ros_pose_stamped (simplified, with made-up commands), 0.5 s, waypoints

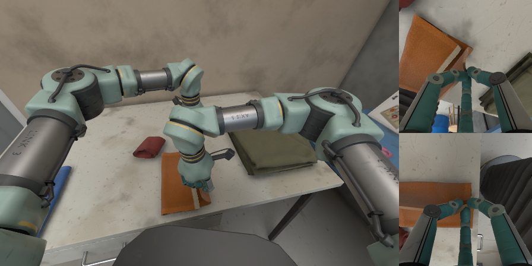R 380 32 890, 5 -13 -99, -97 23 -8, 3, tips 0 -14 148, 13 4 148, -2 1 139. L 589 76 899, 2 -6 -100, 99 -16 3, 2, tips 0 12 148, 2 -3 141, -11 -4 148. Base. Head 6 42. Camera 110 9 1345, 74 8 -67, 10 -99 0
right_pose: {position: {x: 0.3798, y: 0.0316, z: 0.8897}, orientation: {x: 0.618, y: -0.783, z: 0.068, w: 0.019}}
right_gripper: {position: 0.0032}
right_thumb: {thumb_x: 0.0000, thumb_y: -0.0138, thumb_z: 0.1482}
right_index: {index_x: 0.0126, index_y: 0.0043, index_z: 0.1481}
right_middle: {middle_x: -0.0015, middle_y: 0.0009, middle_z: 0.1386}
left_pose: {position: {x: 0.5886, y: 0.0764, z: 0.8991}, orientation: {x: 0.762, y: 0.647, z: -0.012, w: 0.031}}
left_gripper: {position: 0.0021}
left_thumb: {thumb_x: 0.0000, thumb_y: 0.0116, thumb_z: 0.1477}
left_index: {index_x: 0.0022, index_y: -0.0026, index_z: 0.1408}
left_middle: {middle_x: -0.0115, middle_y: -0.0039, middle_z: 0.1476}
base: {forward: 0.0000, left: 0.0000, turn_left: 0.000}
head: {pan: 0.104, tilt: 0.733}

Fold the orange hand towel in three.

right_pose: {position: {x: 0.3641, y: 0.0694, z: 0.8720}, orientation: {x: 0.609, y: -0.786, z: 0.105, w: 0.026}}
right_gripper: {position: 0.0024}
right_thumb: {thumb_x: 0.0000, thumb_y: -0.0102, thumb_z: 0.1463}
right_index: {index_x: 0.0087, index_y: 0.0054, index_z: 0.1465}
right_middle: {middle_x: 0.0070, middle_y: -0.0044, middle_z: 0.1318}
left_pose: {position: {x: 0.5738, y: 0.1192, z: 0.8801}, orientation: {x: 0.760, y: 0.646, z: -0.028, w: 0.069}}
left_gripper: {position: 0.0000}
left_thumb: {thumb_x: 0.0000, thumb_y: 0.0097, thumb_z: 0.1469}
left_index: {index_x: -0.0044, index_y: 0.0027, index_z: 0.1359}
left_middle: {middle_x: -0.0080, middle_y: -0.0046, middle_z: 0.1464}
base: {forward: -0.0002, left: 0.0008, turn_left: 0.000}
